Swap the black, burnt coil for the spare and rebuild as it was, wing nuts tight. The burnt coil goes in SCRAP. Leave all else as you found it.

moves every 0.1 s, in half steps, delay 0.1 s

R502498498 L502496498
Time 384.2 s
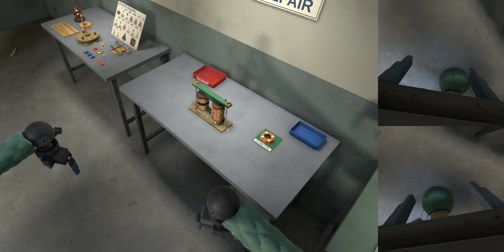C547 R521709324500600500597500475110e602673228 L373709386500600500597500475110e286673295

R500494498 L502492498
R500484498e496490511 L502482498e510488511
R501470496e498476510 L499470496e510474511
R501458496e497464509 L499458496e510462511
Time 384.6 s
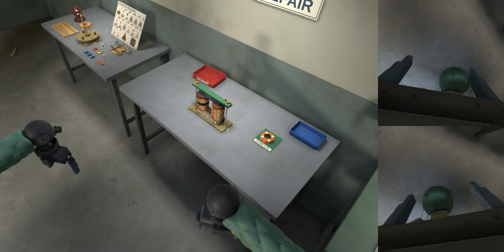C547 R521707324500600500597500475110e602672228 L373707386500600500597500475110e286672295

R501452496e496462511 L501450496e512458510
R502444498e494460511 L502442498e514456512
R502450498e496462511 L502448498e514460512
R500456498e496464511 L502454498e512460512
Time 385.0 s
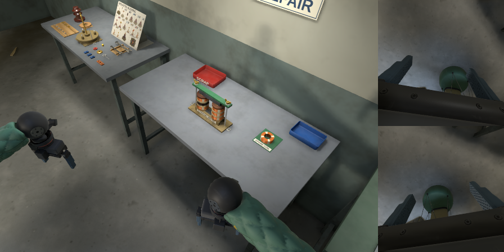C547 R521698323500600500597500475110e601663228 L373697386500600500597500475110e286662295

R502458498e496464511 L502458498e512460510
R502462498e498466510 L502460498e512462510
R501460496e498466510 L501458496e512462510
R501458496e498464510 L501456496e512462510
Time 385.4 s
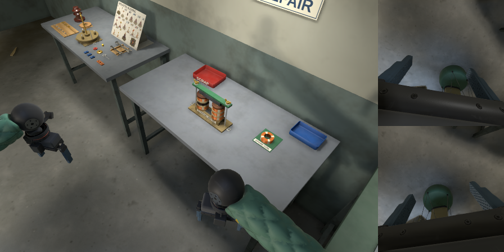C547 R521688324500600500597500475110e601654228 L373687386500600500597500475110e286653295

R502458498e496464511 L501458496e512462512
R502460498e496466513 L502460498e512464512
R500458498e496464513 L500456498e512462512
R502456498e496462511 L500454498e512460512
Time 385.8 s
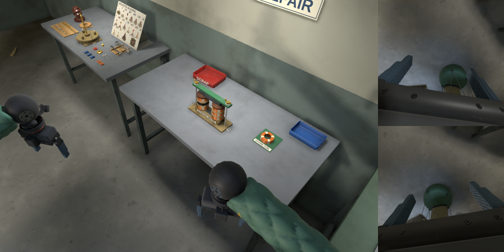C547 R521679324500600500597500475110e601645228 L373679386500600500597500475110e286645295

R501460496e498466510 L501460496e512462510
R501470496e498470510 L501468496e512464512
R502482498e498480512 L502480498e512476512
hold
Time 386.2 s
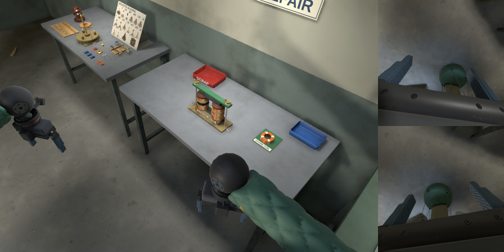C547 R521672324500600500597500475110e602637228 L373672386500600500597500475110e286636295

hold
hold
hold
hold
hold
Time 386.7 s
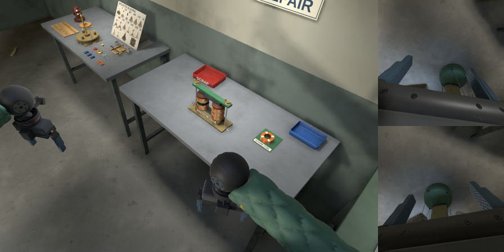C547 R521672324500600500597500475110e602636228 L373672386500600500597500475110e286635295

B501501500
B503502499
R500498498 B504502498
B505503498
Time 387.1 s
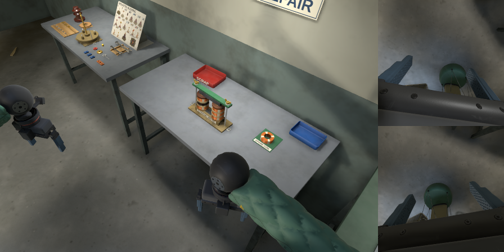C547 R521672324500600500597500475110e602636229 L373671386500600500597500475110e286635296

B507504498
B508505497
B509506496
B510507496
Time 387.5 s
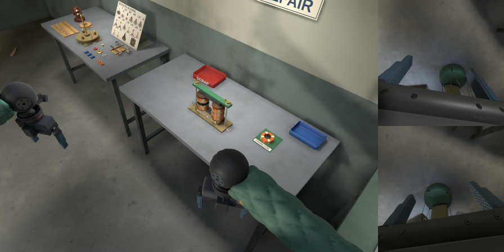C547 R521672327500600500597500474110e601636231 L374671390500600500597500474110e286635300

B512507495
B513508495
B514509494
B516510494
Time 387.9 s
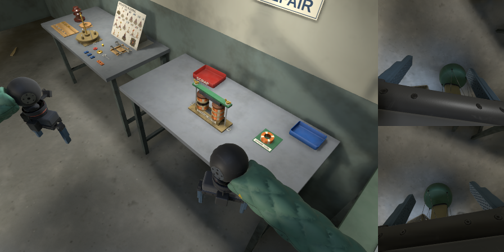C547 R521672331500600500596500473110e600636234 L375671397500600500596500473110e286635308

B517510493
B518511493
L501496496 B519512493
B521513492
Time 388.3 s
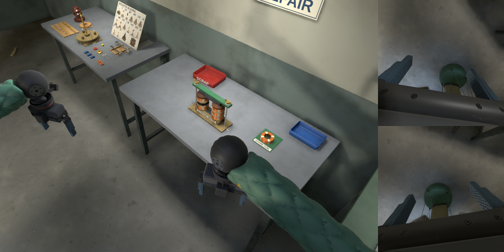C547 R522672337500600500596500471110e599636238 L377672406500600500596500471110e286635318

B522513491
B522513491
B524514491
B525515490
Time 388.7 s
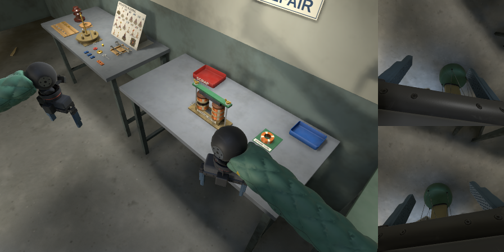C547 R523672345500600500595500468110e598636244 L380671417500600500595500468110e287635332

B525516490
B526516490
B528517489
B529518489
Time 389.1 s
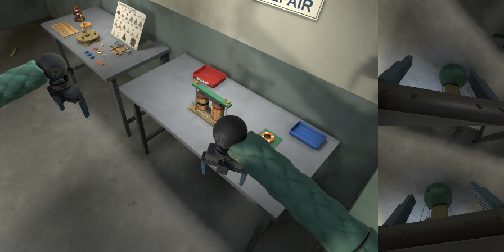C547 R524672353500600500594500466110e596636251 L383671429500600500594500466110e288635349

B529518489
B530518488
B530518488
B531519488
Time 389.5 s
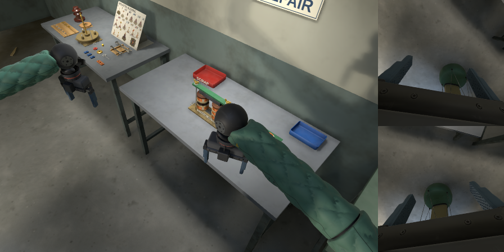C547 R527672365500600500593500462110e595636260 L389672447500600500593500462110e290635368

B532520488
B533520487
B533520487
B534521487
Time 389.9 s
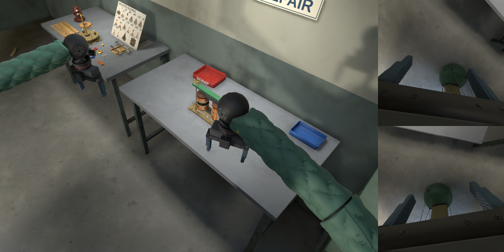C547 R529672377500600500591500459110e593636269 L395671464500600500591500459110e293635389

B535521486
B535520486
B535521486
B536522486
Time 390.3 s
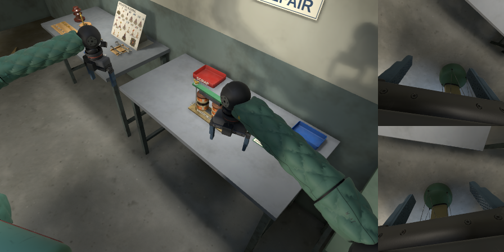C547 R533672388500600500589500455110e592636279 L401672480500600500589500455110e298635411

B536522486
B536522486
B537522486
B537522486
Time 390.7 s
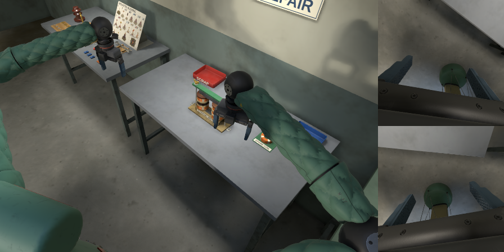C547 R537672402500600500587500451110e592636289 L410671500500600500587500451110e303635434

B536522486
B537523485
B537522485
B536522486
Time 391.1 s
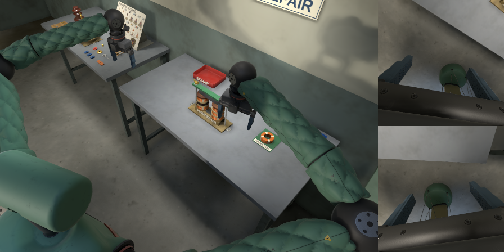C547 R542672413500600500585500448110e592636300 L418671516500600500585500448110e310635457

B536522486
B536522486
B537522486
B537522486
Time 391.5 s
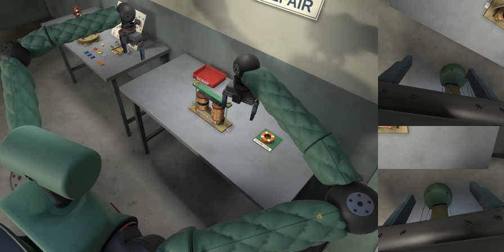C547 R547672426500600500583500444110e592636310 L428671534500600500583500444110e317635480

B535521486
B535522486
B534521487
B534520486
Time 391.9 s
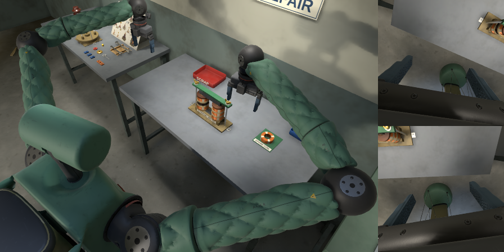C547 R553672439500600500580500441110e593636321 L439672551500600500580500441110e325635502

B534520486
B534521487
B533520487
B532519487
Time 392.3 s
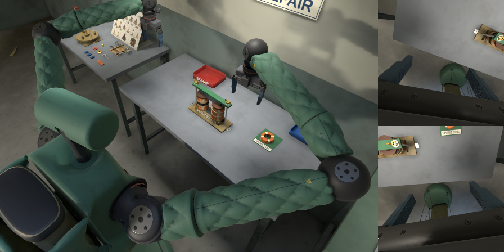C547 R560672451500600500578500437110e594636330 L451671569500600500578500437110e334635522

B531519488
B530519489
B529518489
B529517489
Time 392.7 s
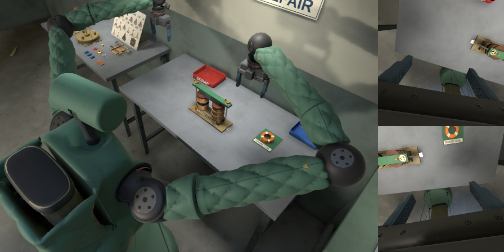C547 R566672461500600500575500434110e595636339 L462671583500600500575500434110e343635541

B529517488
B527517489
B526516490
B526516490
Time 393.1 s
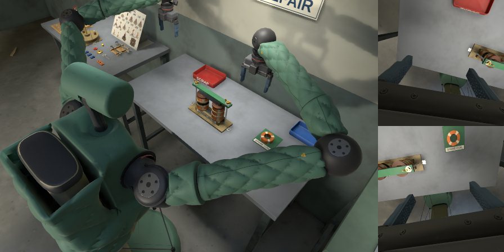C547 R572672470500600500573500432110e597636347 L472672596500600500573500432110e352635557

B524515491
B524514491
B523514491
B521513491
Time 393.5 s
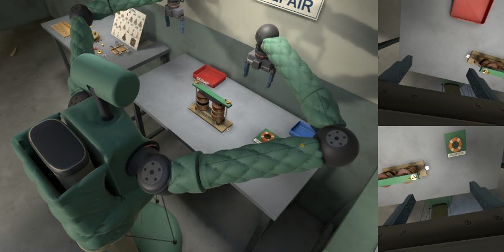C547 R576671478500600500571500429110e599636354 L480671606500600500571500429110e359635572

B520512492
B519512493
B518511493
B517510493
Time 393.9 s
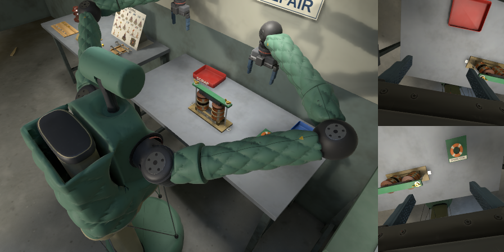C547 R581672484500600500569500428110e600636360 L488671615500600500569500428110e366635583

B516510494
B514509494
B513508494
B511507496
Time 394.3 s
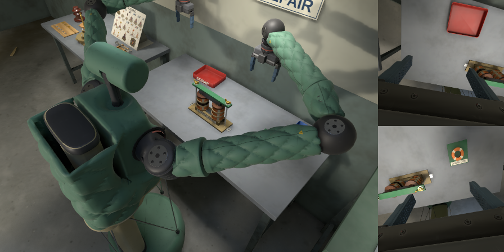C547 R585672489500600500568500426110e601636365 L494671622500600500568500426110e372635592

B510506496
B509505496
B508505497
B507504498
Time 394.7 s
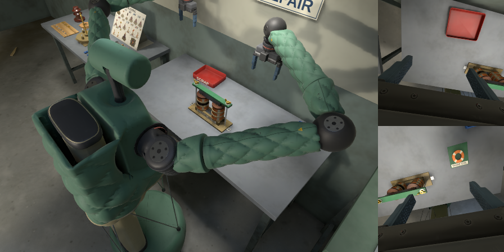C547 R587671492500600500567500425110e602636367 L498671625500600500567500425110e376635598

B505503498
B504503498
hold
hold
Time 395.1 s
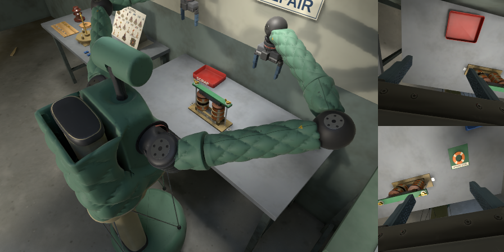C547 R589672494500600500566500425110e603636369 L501671628500600500566500425110e377635601

hold
hold
hold
hold
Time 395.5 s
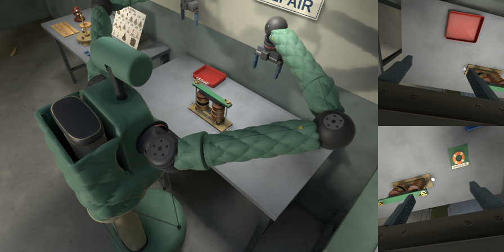C547 R588671493500600500566500425110e603636369 L501671628500600500566500425110e378635601

R491506497500510500460 L502504484500506500460
R482516499500520500460 L501510467500516500460
R473524498500528500460 L504518447500526500460
R471528498500534500463 L506524432500532500460
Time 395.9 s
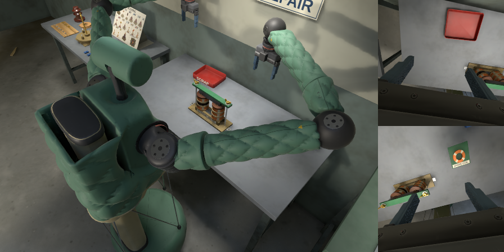C547 R587674494500600500560500420083e603636369 L501673625500600500562500421093e377636601

R469530499500536500500 L507530424500538500474e511508504
R470530501502536500500e500498514 L507532426500538500500e513506504
R470530501502536500500e500496514 L507532424500536500500e517508506
R470528501500536500500 L507532424500536500500e519510507
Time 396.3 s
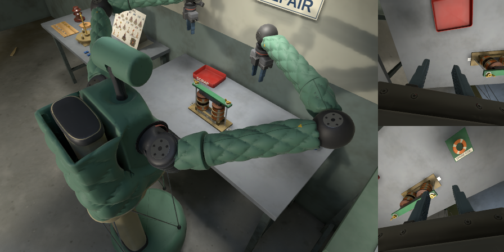C547 R580681494500600500537500407046e603636370 L503680610500600500539500408046e376638602

R468530501500536500500 L507530424500538500500e521510507
R470530501500536500500 L507530426498538500500e523510507
R469532499500536502500 L507530426498538500500e525508506
R470530501502534502500 L507530426500536500500e527506506
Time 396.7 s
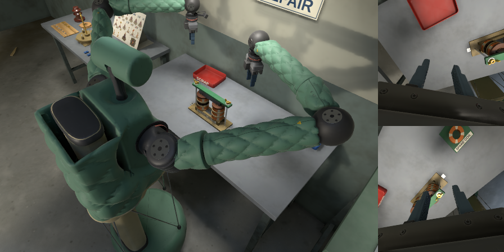C547 R573688495500600499511499401046e602634372 L504687594500600500511500401046e378639603

R470530501502534500500 L507530424500536500500e529510508
R469530499500536500500 L507532424500538500500e533508507
R468530501500536500500 L507532426498538500500e535508507
R468528501500536500500 L505530428498536500500e537504504
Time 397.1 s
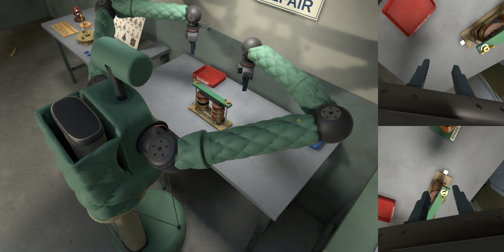C547 R567695496500600500483500401046e602634374 L506695578500600501483501402046e382640604

R468530501500536500500 L507530424500536500500
R470530501500534500500 L507530426500536498500
R470530501500536500500 L507532426500538498500
R468530501500536500500 L507532424500538500500
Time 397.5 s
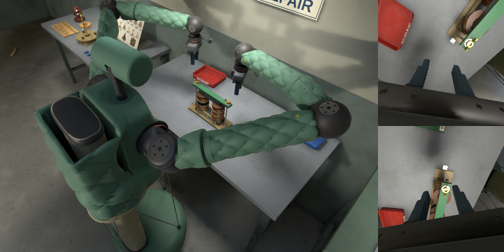C547 R560702496500600500458500409046e602633378 L507702563500600500457500410046e388641604

R468530501502536500500e500498526 L505532426500538500500e553504502
R470530501502534500500e500498526 L506530430498534500500e551502500
R472524500500530500500e502500526 L503522443498528500500
R480518499500524500500e502504524 L502514461500520500500
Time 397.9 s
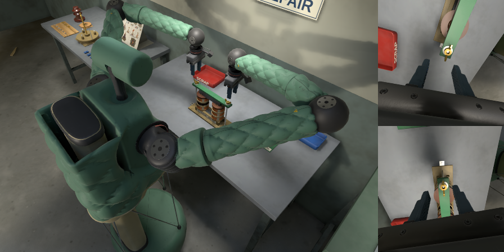C547 R553709497500600500435500424046e602632383 L509710547500600500433500426046e398642605

R488508500e502506516 L501506480
R496502499500504500500e503506510
hold
hold
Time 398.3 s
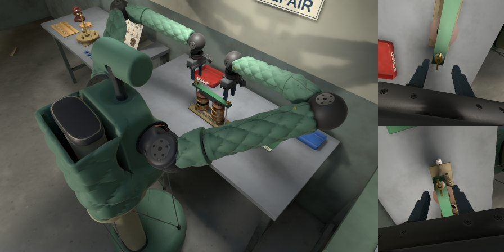C547 R551712497500600500426500432046e602631385 L510712542500600500427500432046e401641605

hold
R498496498
R497494496 L500496498
R495494497 L497494496
hold
